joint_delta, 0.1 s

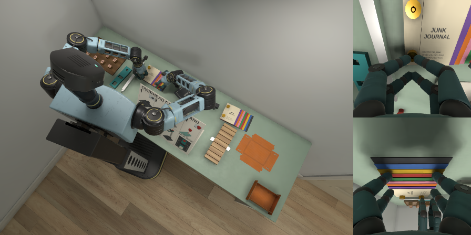R joints 73 42 -113 95 -84 25 53, 453 -74 790, 13 56 -82, -98 21 0, 69, tips 18 -43 131, 19 43 131, -19 44 131, -19 -44 131. L joints 78 21 -110 87 -96 68 -34, 430 67 800, -8 2 -100, -21 -98 0, 4, tips 19 10 129, 19 -10 129, -19 -5 130, -19 5 130. Torso joints 727. Base. Camera -109 -419 2009, 27 12 -95, 35 -94 -2

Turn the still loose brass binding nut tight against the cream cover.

R491496503489510500486504t501498500i500502500m500500500r500500500 L511488479488493506137496t500476485i500536472m500538467r500462467 T499 B500500500
